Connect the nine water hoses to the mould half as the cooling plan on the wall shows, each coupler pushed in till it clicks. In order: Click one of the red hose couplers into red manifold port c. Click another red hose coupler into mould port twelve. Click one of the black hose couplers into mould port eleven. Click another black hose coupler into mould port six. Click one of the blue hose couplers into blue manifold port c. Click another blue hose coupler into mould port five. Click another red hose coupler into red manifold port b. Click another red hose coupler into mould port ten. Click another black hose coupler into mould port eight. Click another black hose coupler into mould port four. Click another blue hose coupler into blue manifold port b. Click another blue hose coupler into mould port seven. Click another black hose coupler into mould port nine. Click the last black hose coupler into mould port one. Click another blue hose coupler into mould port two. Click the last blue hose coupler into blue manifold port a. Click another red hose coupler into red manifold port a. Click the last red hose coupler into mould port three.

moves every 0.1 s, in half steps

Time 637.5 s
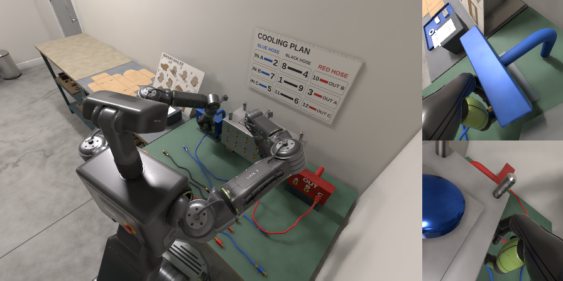C544 R565694429493599513570514430023t515528624i524567625m506567625r490540564l479539558e560622368 L505705490529594481566466433009t514465624i524439625m506442625r490457556l478458551e436636461

Rt500498500m500501500r500500502
Ri500499500l500500501
hold
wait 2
R496496498
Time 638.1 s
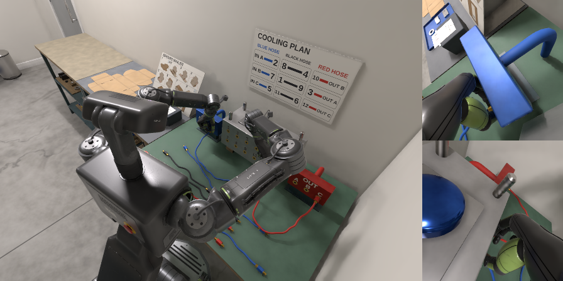C544 R565694429493599513570514430026t515526624i524567625m506568625r490540566l479539560e560622368 L505705490529594481566466433009t514465624i524439625m506442625r490457556l478458551e436636461

R494482495502500499500
R490462492503498498500
R478456479
R466462463
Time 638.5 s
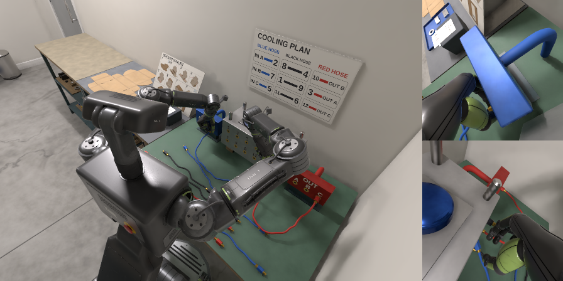C544 R561687426494599514571514431026t515526624i524567625m506568625r490540566l479539560e560618365 L505705490529594481566466433009t514465624i524439625m506442625r490457556l478458551e436636461

R461472454498498501500
R460480457
R466488465498498501500
R476494473
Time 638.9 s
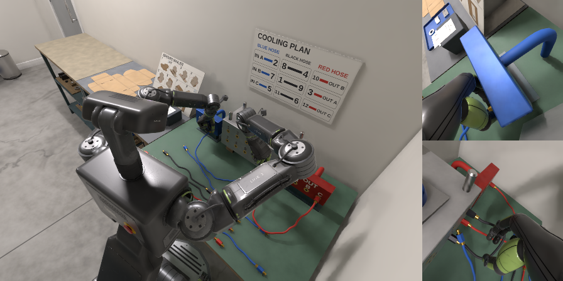C544 R554684417493599513572514432026t515526624i524567625m506568625r490540566l479539560e562615359 L505705490529594481566466433009t514465624i524439625m506442625r490457556l478458551e436636461

R486496483
hold
hold
R501508502505508494500i500501500
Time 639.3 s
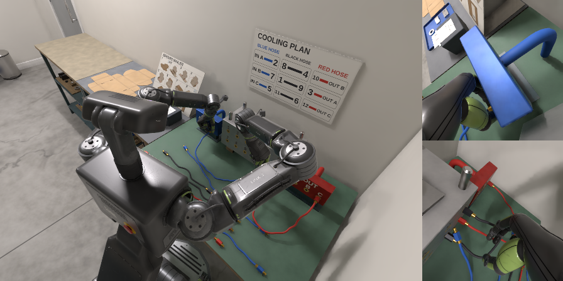C544 R553684416494599514572514432026t515526624i524567625m506568625r490540566l479539560e562615358 L505705490529594481566466433009t514465624i524439625m506442625r490457556l478458551e436636461

R505520507512516486500
R510528510516522481500
R511528512518526480500
R509530513517528479500
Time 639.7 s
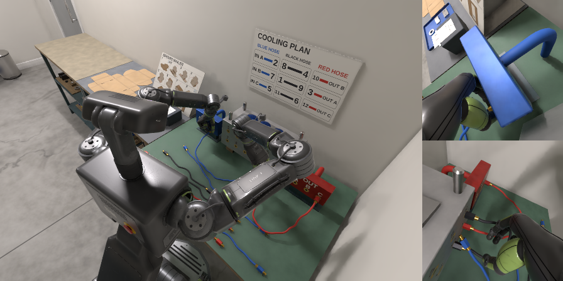C544 R556690419510596525561514422026t515526624i524568625m506568625r490540566l479539560e562617361 L505705490529594481566466433009t514465624i524439625m506442625r490457556l478458551e436636461

R509530513516526477500
R509530513516526477500
R510528510514526478500e484514533
R507524510511522480500
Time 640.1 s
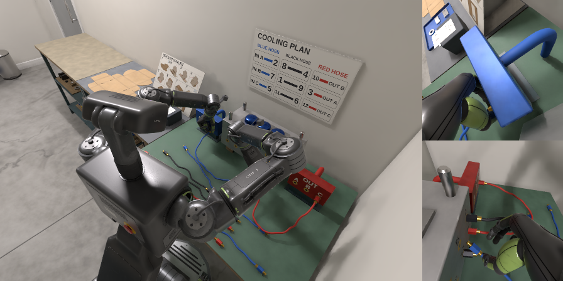C544 R559697422531590530547513413026t515526624i524568625m506568625r490540566l479539560e559620368 L505705490529594481566466433009t514465624i524439625m506442625r490457556l478458551e436636461

R506518508509516484500
R502508503504508492500
hold
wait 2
R501506502501502502500
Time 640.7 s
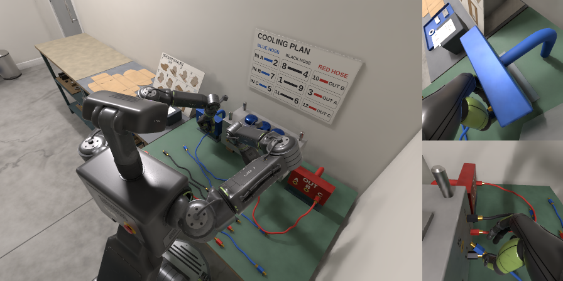C544 R560699423538587531543513411026t515526624i524568625m506568625r490540566l479539560e558622371 L505705490529594481566466433009t514465624i524439625m506442625r490457556l478458551e436636461

R505514504500502503500
R506518505498500504500 L499496498
R509520506498500504500
R509520506500502503500
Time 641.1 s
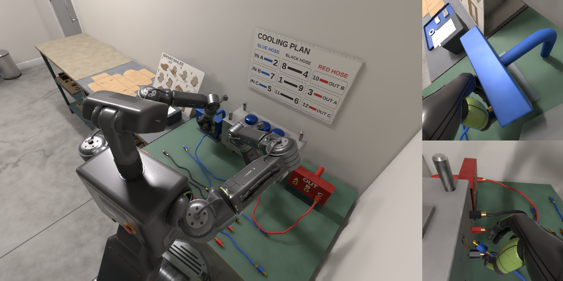C544 R562703425536589530542513410026t515526624i524568625m506568625r490540566l479539560e558625372 L505705490529594481566466433009t514465624i524439625m506442625r490457556l478458551e436636461

R506518505
R503514505
R502508503
R500502500
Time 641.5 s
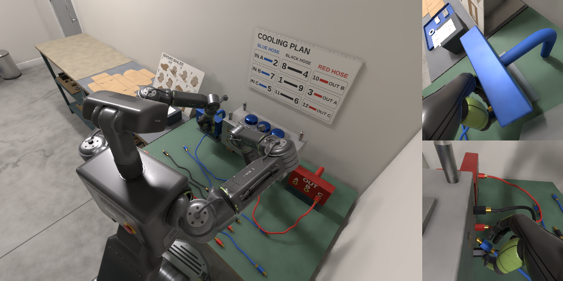C544 R563706426535589530541514410026t515526624i524568625m506568625r490540566l479539560e557627373 L505705490529594481566466433009t514465624i524439625m506442625r490457556l478458551e436636461

hold
hold
R500498497t500504500i500495500m500495500
R500498497501500502500
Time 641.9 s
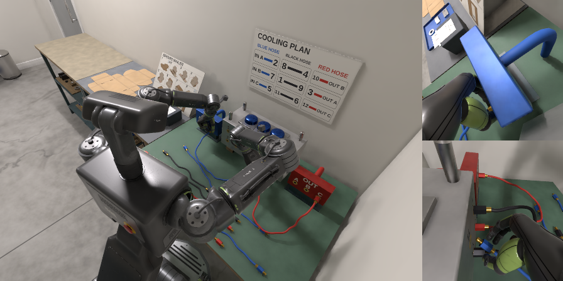C544 R563707426535589530541514410025t515527624i524567625m506567625r490540566l479539560e557627373 L505705490529594481566466433009t514465624i524439625m506442625r490457556l478458551e436636461

Rt500504500i500495500m500495500
Rt500504500i500495500m500495500
Ri500495500m500495500
Rt500503500i500494500m500495500
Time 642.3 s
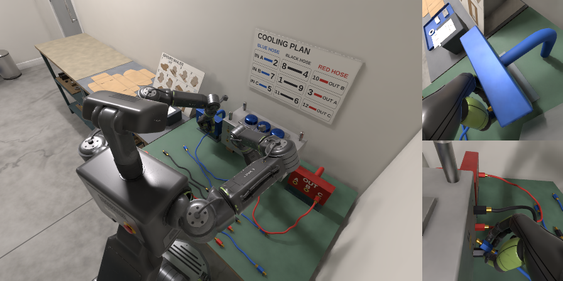C544 R563707426535589530541514410014t515531624i524561626m506559625r490540566l479539560e558627373 L505705490529594481566466433009t514465624i524439625m506442625r490457556l478458551e436636461

Rt500498500i500500499m500495500
Rt500501500i499497499m500499500
Rt501512496i498493497m500496497r500500499l500500499
Rt502524492i498488496m500492495r500500497l501500497
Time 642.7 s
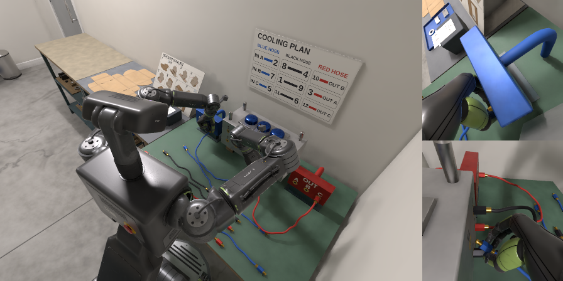C544 R563706426535589530541515410011t515532624i524559625m506557625r490540565l479539559e558627373 L505705490529594481566466433009t514465624i524439625m506442625r490457556l478458551e436636461

hold
Rr500500497
Ri498488496m499491496r500500497l501500497
R499498498t502517494i498490497m499493497
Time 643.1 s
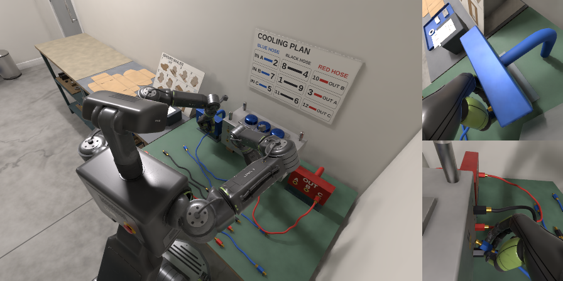C544 R563706426535589530541515410009t515533624i524559625m506557625r490540561l479539556e558627373 L505705490529594481566466433009t514465624i524439625m506442625r490457556l478458551e436636461

R499496498t501511497i498493498m499495498r500500497
R493484493498498501500t501506499i499495499m500497499r500501498l500501499
R488472486498496504500r500502500
R483460480496490508500t501503499l500501501
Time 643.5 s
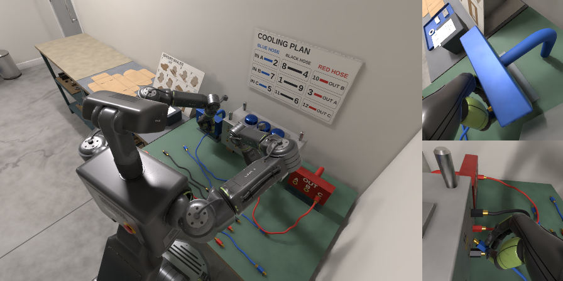C544 R561702424532590530543514411000t515539623i523554624m506554624r490541560l479540554e558625371 L505705490529594481566466433009t514465624i524439625m506442625r490457556l478458551e436636461

R480452475492484513500t500502499i499498499m500499500r500501502
R478452476491478519500t500503499i499498500m500498500l500500501
R483464483490480517500t499499502i500498501m500498502r500499505l500499505
Rr500499505
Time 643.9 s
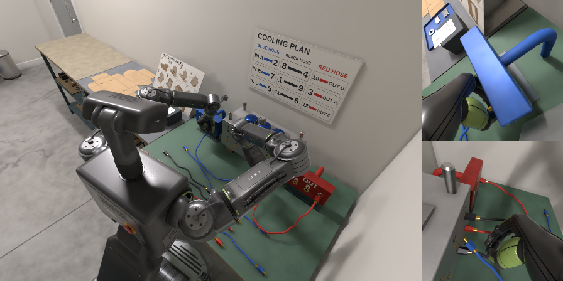C544 R557694420518595527553514416000t515540623i523552625m506552625r490541564l479539558e561620364 L505705490529594481566466433009t514465624i524439625m506442625r490457556l478458551e436636461

Rt500499502i501498501m500498501
R499498498t500499501i501501500m500503500l500500501 L497498500
Rt500487500i500514500m500515499
Ri500515501m500515500
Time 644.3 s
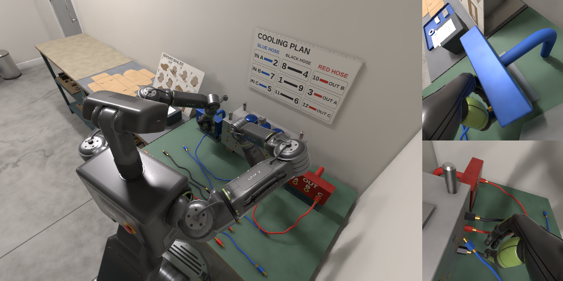C544 R557694420518595527553514416010t515533625i524558625m506560625r490540566l479539560e561619364 L505705490529594481566466433009t514465624i524439625m506442625r490457556l478458551e436636461

Ri500513500m500512500
Ri500506500
hold
hold
hold
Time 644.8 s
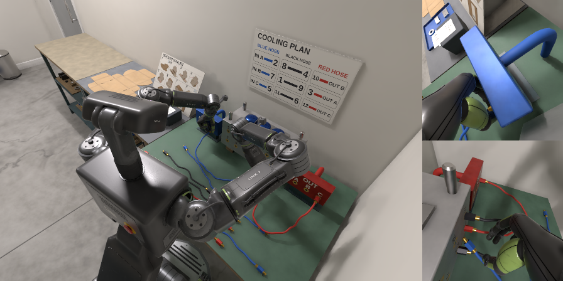C544 R557694420518595527553514416027t515526624i524568626m506568625r490540566l479539560e561619364 L505706490529594481566466433009t514465624i524439625m506442625r490457556l478458551e436636461

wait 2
R497498500
R501502502503504498500
R505508504508510494500
R509514506511516492500
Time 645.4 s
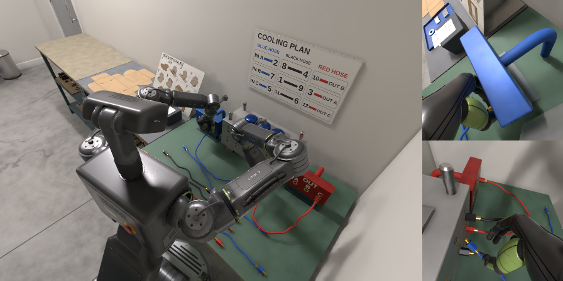C544 R558695421521594529550515415027t515526624i524568626m506568625r490540566l479539560e561620365 L505706490529594481566466433009t514465624i524439625m506442625r490457556l478458551e436636461

R510518508512518489500
R510514508510516490500
R506510505509514491500
R504506502
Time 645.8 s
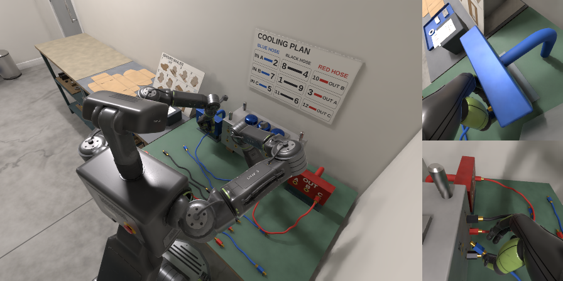C544 R561699423531589533540519410027t515526624i524568626m506568625r490540566l479539560e560623367 L505706490529594481566466433009t514465624i524439625m506442625r490457556l478458551e436636461

hold
hold
R501504502500502500500
R505512504
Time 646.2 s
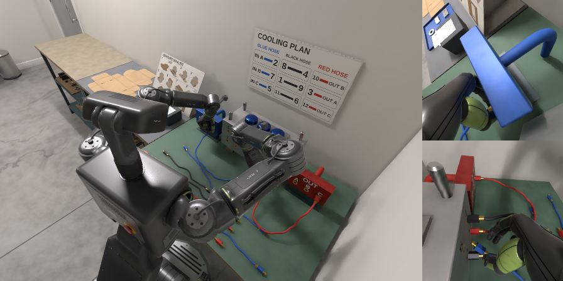C544 R562700423532589533539519410027t515526624i524568626m506568625r490540566l479539560e560623368 L505706490529594481566466433009t514465624i524439625m506442625r490457556l478458551e436636461

R506520505
R506522505500500503500
R506520505
R505516507
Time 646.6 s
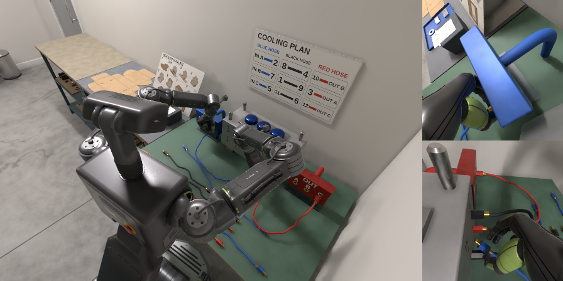C544 R563705425531590532539519410027t515526624i524568626m506568625r490540566l479539560e560626369 L505706490529594481566466433009t514465624i524439625m506442625r490457556l478458551e436636461

R503514505
R502510503
hold
hold
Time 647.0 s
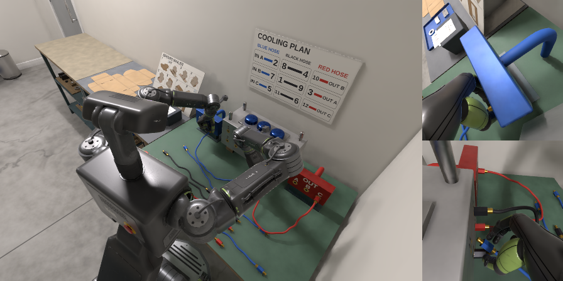C544 R564707426531590532539519410027t515526624i524568626m506568625r490540566l479539560e560628370 L505706490529594481566466433009t514465624i524439625m506442625r490457556l478458551e436636461

hold
Rt500505500i500494500m500495500
hold
R497498500t500505500i500493499
Rt500504500i500493499m500495500
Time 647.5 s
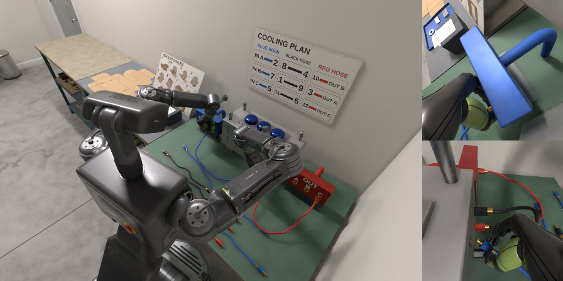C544 R564707426531590532539519410018t515530624i524562626m506563625r490540566l479539560e560628370 L505706490529594481566466433009t514465624i524439625m506442625r490457556l478458551e436636461

Rt500499500i500498500m500495500
Rm500495500
Rm500495500
Rt501506499i499496499m500498499
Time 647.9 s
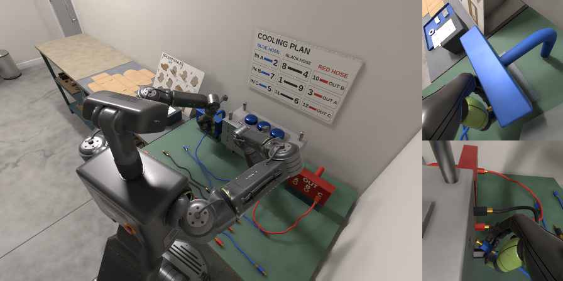C544 R564707426530590532539519410015t515529624i524561626m506558626r490540566l479539560e560628370 L505706490529594481566466433009t514465624i524439625m506442625r490457556l478458551e436636461

Rt502515496i498491497m500495497r500500497l500500498
Rl501500497
Rt501516495i499491497m499494497
Rt501517494i498490496m499492496r500500497l501501497
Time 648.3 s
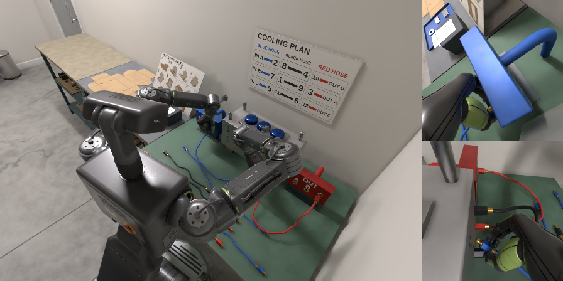C544 R564707426530590532539519410011t515532624i524559626m506557625r490540563l479539557e560628370 L505706490529594481566466433009t514465624i524439625m506442625r490457556l478458551e436636461

Rt502519494i498489496
Rt502520493r500500497l500500498
Rr500500497l500500498
Rl500500498
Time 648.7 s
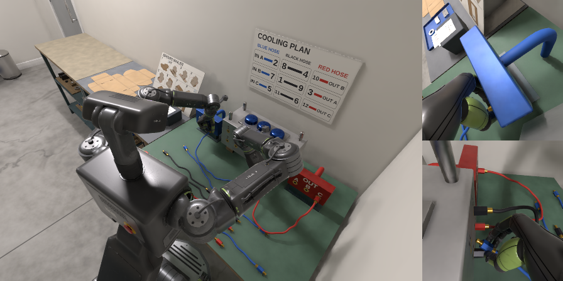C544 R564707426530590532539519410010t515533624i523559625m506557624r491540560l479540555e560628370 L505706490529594481566466433009t514465624i524439625m506442625r490457556l478458551e436636461

Rr500501497l500501498
hold
Ri498488496m500491496l500501498
Rr499501498
hold
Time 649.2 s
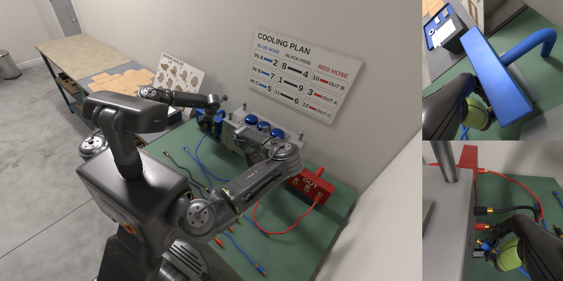C544 R564707426530590532539519410010t515533624i523559626m507557625r490542556l478541551e560628370 L505706490529594481566466433009t514465624i524439625m506442625r490457556l478458551e436636461

hold
R497490495r500502499l500501499
R493482493
R489474488498498501500
R486468488496494505500
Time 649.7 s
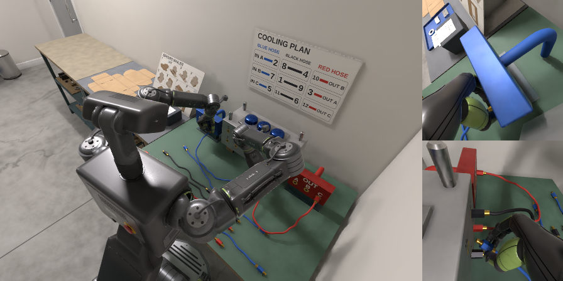C544 R563705425530590532539519410010t515533624i523559626m507557625r490543555l478542551e560626369 L505706490529594481566466433009t514465624i524439625m506442625r490457556l478458551e436636461

R482462485494488509500
R480456482491482511500
R481456479489476515500
R479460481485474518500
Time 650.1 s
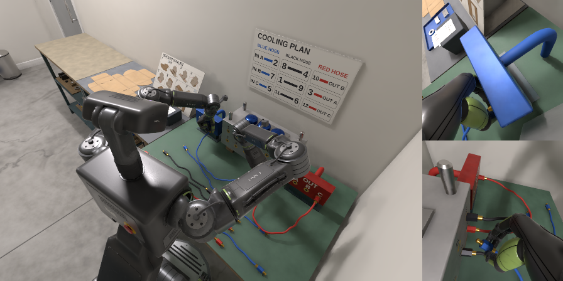C544 R559696421518594530549517415010t515533624i523559626m507557625r490543555l478542551e562621364 L505706490529594481566466433009t514465624i524439625m506442625r490457556l478458551e436636461

R480466482485472518500
R479468483485472518500
R477472482484474516500
R479476483483476514500
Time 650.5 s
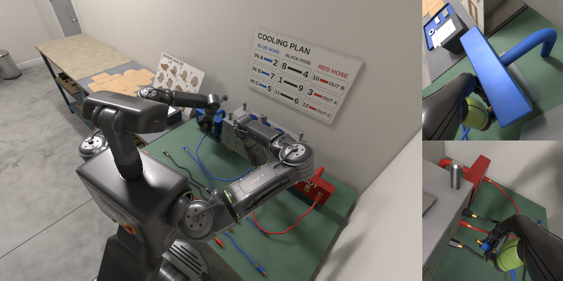C544 R554690417501598521564515424010t515533624i523559626m507557625r490543555l478542551e563618359 L505706490529594481566466433009t514465624i524439625m506442625r490457556l478458551e436636461

R481484487485480510500
R485488489490486507500
R490492492495492503500
hold
